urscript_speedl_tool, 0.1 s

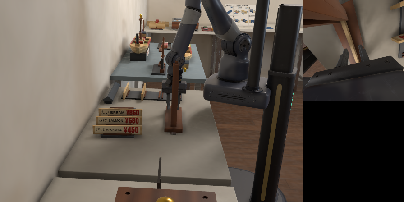R 112 557 1504, 0 100 0, -100 0 7, 34. Base. Camera 635, 1 33 94, 100 -2 0

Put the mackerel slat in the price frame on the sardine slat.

speedl(in_tool([0.021, 0.168, -0.095, 0.00, -0.01, 0.57]), a=5)
rq_move(177)
set_base([0.000, 0.000, 0.00])
